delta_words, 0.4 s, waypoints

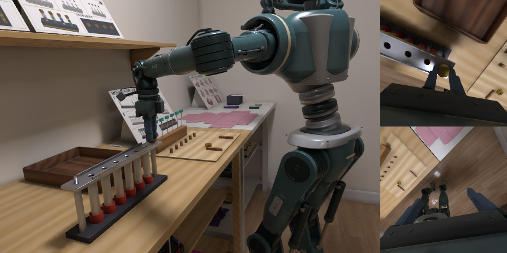R 378 -46 1398, 0 100 0, 80 0 60, 110. L -135 227 862, -1 100 0, 21 0 98, 27. Base. Camera 377, -1 23 97, 100 5 0

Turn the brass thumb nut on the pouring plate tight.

R right 0 L right 0 cw 2 open 15 B500500500
